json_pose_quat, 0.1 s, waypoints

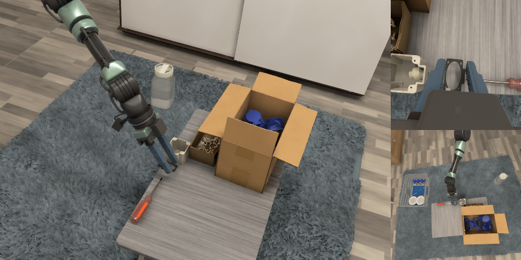R 582 -95 300, 55 -1 -84, -3 -100 0, 30. Camera 848 -829 1122, -21 72 -66, 93 35 9
{"arm": {"position": [0.582, -0.095, 0.300], "rotation": [0.003, 0.958, -0.015, 0.287], "gripper": 0.030}}

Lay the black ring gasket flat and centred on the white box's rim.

{"arm": {"position": [0.580, -0.056, 0.332], "rotation": [0.003, 0.959, -0.014, 0.283], "gripper": 0.027}}
